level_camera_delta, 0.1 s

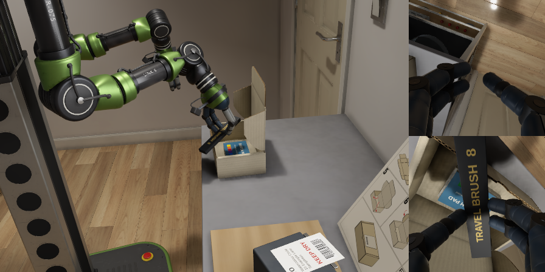R 9 526 1016, 15 97 18, -72 -2 69, 23, tips 0 -20 145, 12 20 146, -12 20 146. L -154 492 1328, 16 98 -14, -23 17 96, 14, tips 0 16 146, 12 -15 147, -12 -16 147. Base. Camera 1423, -4 47 88, 100 9 0

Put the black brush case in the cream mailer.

R515501514485480502485t500511496i500492497m500491497 L500500500500500500499t500500500i500500500m500500500 B500500500
